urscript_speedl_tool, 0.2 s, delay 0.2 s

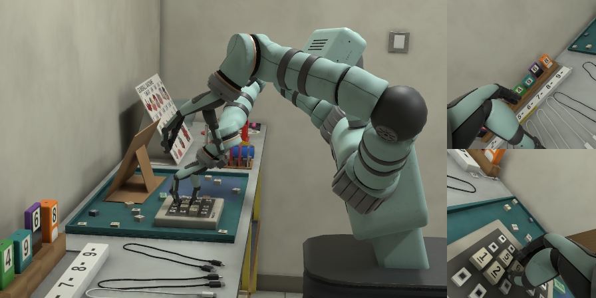R -83 563 1887, -1 100 0, -100 -1 6, 17, tips 13 24 104, 18 54 106, 4 54 105. L -45 300 1354, 0 100 0, 100 0 -8, 81, tips 13 10 103, 18 -89 104, 3 -90 105. Base. Camera 616, 1 22 98, 100 -3 0

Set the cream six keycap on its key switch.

speedl(in_tool([-0.004, -0.002, -0.008, -0.03, 0.02, 0.00]), a=5) # right
rq_move(179) # right
set_thumb([0.001, -0.012, 0.000]) # right
set_index([0.000, 0.017, 0.002]) # right
set_middle([0.000, 0.005, 0.000]) # right
speedl(in_tool([0.000, 0.000, 0.000, 0.00, 0.00, 0.00]), a=5) # left
rq_move(0) # left
set_thumb([0.000, 0.000, 0.000]) # left
set_index([0.000, 0.000, 0.000]) # left
set_middle([0.000, 0.000, 0.000]) # left
set_base([0.000, 0.000, 0.00])
